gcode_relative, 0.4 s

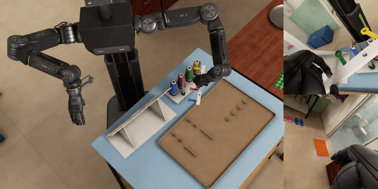R 534 -118 517, 0 0 -100, 100 0 0, 81, tips 13 -10 103, 18 89 104, 3 90 105, -11 90 102, -24 88 86. L 283 462 268, 0 -2 -100, 24 97 -2, 7, tips 14 -24 91, 16 -50 92, 5 -38 53, -9 -35 47, -18 -35 43. Base. Camera 1253 247 1763, -53 -6 -84, 5 99 -11

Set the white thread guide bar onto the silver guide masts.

T2 G91 G1 X-49.9 Y-9.8 Z0.0 A-0.4 B0.0 C-15.6 S0.0
